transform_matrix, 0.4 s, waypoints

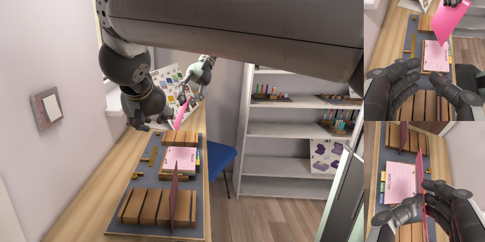R 513 -76 231, 42 57 -70, 86 0 51, 0, tips 0 -8 143, 23 5 146, 0 5 145, -23 4 146. L 581 138 248, -1 -71 -70, -100 1 0, 12, tips 0 16 145, 23 -14 146, 0 -14 146, -23 -15 146. Base. Camera 473 642 455, 7 -92 -38, -100 -7 0
right matrix: -0.290 0.860 0.419 0.513 0.820 -0.003 0.573 -0.076 0.494 0.510 -0.704 0.231; gripper: 0.000; thumb: 0.000 -0.008 0.143; index: 0.023 0.005 0.146; middle: 0.000 0.005 0.145; ring: -0.023 0.004 0.146
left matrix: -0.012 -1.000 -0.008 0.581 -0.705 0.014 -0.710 0.138 0.710 -0.002 -0.705 0.248; gripper: 0.012; thumb: 0.000 0.016 0.145; index: 0.023 -0.014 0.146; middle: 0.000 -0.014 0.146; ring: -0.023 -0.015 0.146
base: 0.000 0.000 0.000

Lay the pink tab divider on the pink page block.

right matrix: -0.369 0.640 0.674 0.502 0.859 -0.040 0.510 -0.034 0.353 0.767 -0.535 0.198; thumb: 0.000 0.018 0.127; index: 0.023 -0.011 0.139; middle: 0.000 -0.008 0.138; ring: -0.023 -0.012 0.138
left matrix: -0.012 -1.000 -0.007 0.581 -0.705 0.014 -0.709 0.138 0.709 -0.003 -0.705 0.248; gripper: 0.013
